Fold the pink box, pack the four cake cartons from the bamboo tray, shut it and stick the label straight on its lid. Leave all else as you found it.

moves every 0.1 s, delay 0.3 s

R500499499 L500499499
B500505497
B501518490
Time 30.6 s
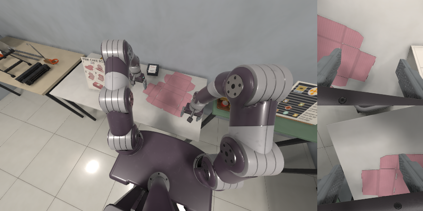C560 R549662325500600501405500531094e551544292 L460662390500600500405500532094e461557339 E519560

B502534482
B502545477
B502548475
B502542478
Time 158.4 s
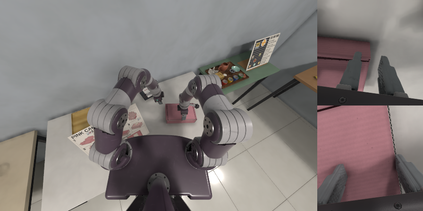C559 R548694347513599495498495400082e542575317 L498682370521597511499489599030e471569323 E500560

R513499489499528500500 L512475566532500494500
R512500491499526499500 L515475566535500491500
R507499494499516499500 L512474559536501491500
R502499496500506500500 L506472548535500492500
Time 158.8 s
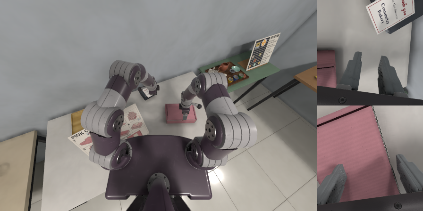C559 R551688344512599493476496403086e545571315 L493669393516587546499453589030e470567324 E500560

L488471531530495497500
L468473514522488503500
L450476495513482509500
L441478480507479511500
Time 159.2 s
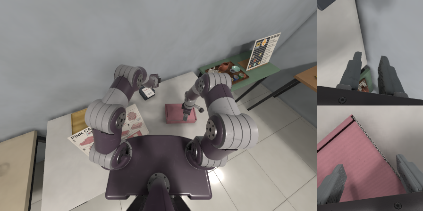C559 R553688341510599490457495410086e547570314 L497659415524554581491418557030e470575326 E500560

L440480469504479511500
L446483465503482510500
L466489476502488507500
R500499500 L486496491
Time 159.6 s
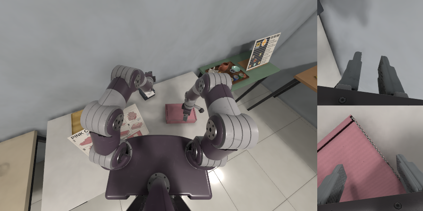C559 R553688342510599490457495410086e547571314 L476649412496540592490409540030e467567321 E500560

hold
hold
hold
B498495505
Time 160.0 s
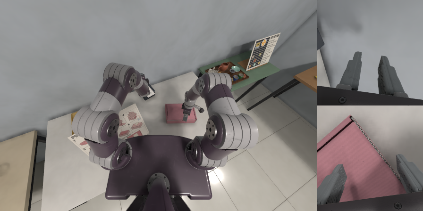C559 R554688342510599490457495410086e547571315 L465646404481538591492407537030e466565319 E500560

B493485513
B488474522
B484464530
B481455537
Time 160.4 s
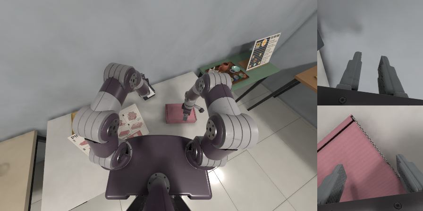C559 R554688342510599489457495410086e549570314 L465646404481538591492407537030e468565317 E500560

B479448543
B477443548
B476440551
B475439552
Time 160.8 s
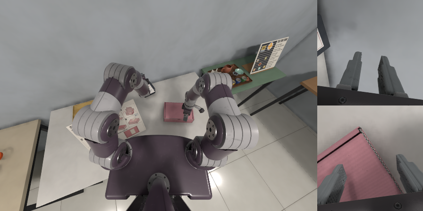C559 R554688342510599490457495410086e550570314 L465646404481537591492407536030e469565316 E500560

B475440551
B476442549
B478447545
B481454539
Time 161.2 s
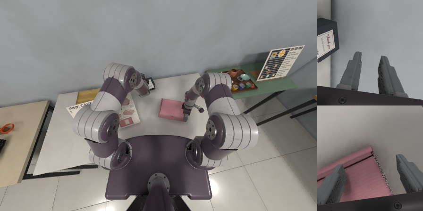C559 R554688342510599490457495410086e549571314 L465646404481537591492407537030e468565316 E500560

B485462532
B488472524
B492483515
B497493506
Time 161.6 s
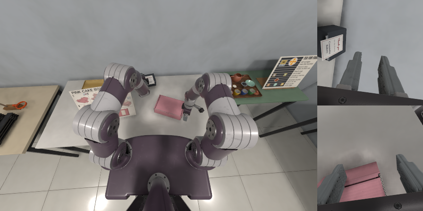C559 R553688342510599490457495410086e547571315 L464646404480537591493407536030e466565318 E500560

hold
hold
hold
hold
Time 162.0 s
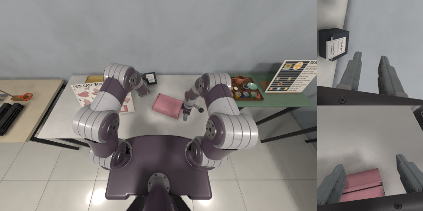C559 R553688342510599490457495410086e546571315 L464646404480537591492407536030e465565319 E500560

hold
hold
hold
hold
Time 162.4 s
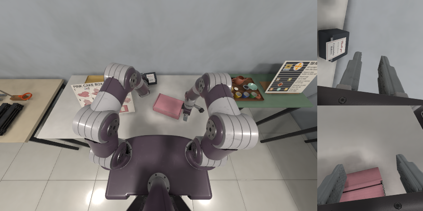C559 R554688342510599490457495410086e547571314 L465646404481537591492407537030e466565318 E500560

L505520510500500500503
L512541520500500500505
L515550525
L515550524
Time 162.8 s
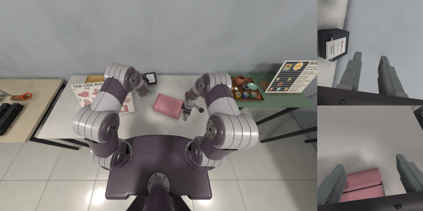C559 R554688342510599490457495410086e547571315 L465647405480537591492407536030e467568321 E500560

L515549523
L514549523500500499505
L514550523
L513547521
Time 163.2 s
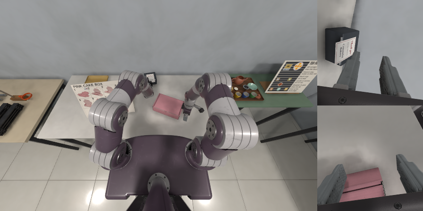C559 R553688342510599490457495410086e547570314 L471668415480538590492407537035e472590331 E500560

L509529512
hold
hold
L499499498
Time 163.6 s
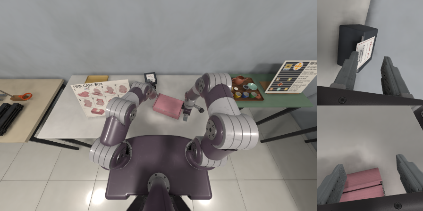C559 R554688342510599490457495410086e547570314 L476688425480538590492407537040e475611335 E500560

hold
hold
L500500500
L500500500
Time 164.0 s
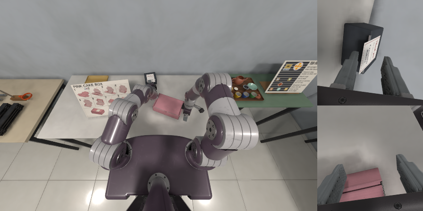C559 R554688342510599490457495410086e547570315 L477689426480538590492407537040e475611336 E500560

hold
hold
L504507512501502500500
L509514524501503500500
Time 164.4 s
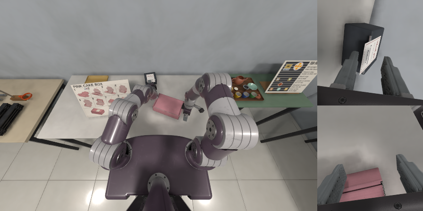C559 R554688342510599490457495410086e547570314 L477690426480538590492407537040e475611335 E500560

L506513525500502500500
L500507521500501500460
L498502511
hold
